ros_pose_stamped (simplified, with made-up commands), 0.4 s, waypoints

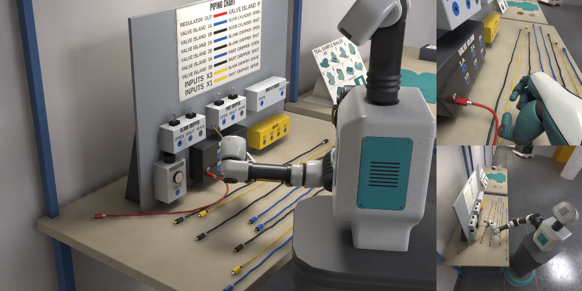R 354 -576 93, 38 -33 -87, -64 -77 1, 12, tips 18 28 106, 17 67 108, 6 43 74, -10 40 66, -21 39 59. Base. Camera 152 1153 963, 13 -91 -40, -99 -14 -1
pose: {position: {x: 0.3543, y: -0.5763, z: 0.0930}, orientation: {x: 0.909, y: -0.328, z: 0.241, w: 0.092}}
gripper: {position: 0.0119}
thumb: {thumb_x: 0.0178, thumb_y: 0.0281, thumb_z: 0.1061}
index: {index_x: 0.0173, index_y: 0.0665, index_z: 0.1076}
middle: {middle_x: 0.0065, middle_y: 0.0433, middle_z: 0.0738}
ring: {ring_x: -0.0100, ring_y: 0.0402, ring_z: 0.0660}
little: {little_x: -0.0214, little_y: 0.0391, little_z: 0.0593}
base: {forward: 0.0000, left: 0.0000, turn_left: 0.000}

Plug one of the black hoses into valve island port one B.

pose: {position: {x: 0.3376, y: -0.4938, z: 0.0768}, orientation: {x: 0.967, y: -0.085, z: 0.236, w: 0.040}}
gripper: {position: 0.0120}
thumb: {thumb_x: 0.0177, thumb_y: 0.0283, thumb_z: 0.1060}
index: {index_x: 0.0172, index_y: 0.0661, index_z: 0.1074}
middle: {middle_x: 0.0065, middle_y: 0.0434, middle_z: 0.0740}
ring: {ring_x: -0.0101, ring_y: 0.0401, ring_z: 0.0660}
little: {little_x: -0.0209, little_y: 0.0389, little_z: 0.0594}
base: {forward: 0.0001, left: 0.0001, turn_left: 0.000}
